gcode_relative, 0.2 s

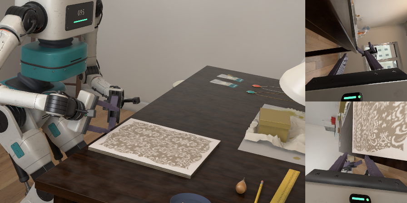R 445 -272 48, 26 88 -39, -12 -38 -92, 70. L 394 -158 4, 40 -92 0, 1 0 100, 70. Camera 1155 -1714 676, -35 88 -32, 91 39 10

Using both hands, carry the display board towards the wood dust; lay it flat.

T1 G91 G1 X3.2 Y-0.1 Z-0.5
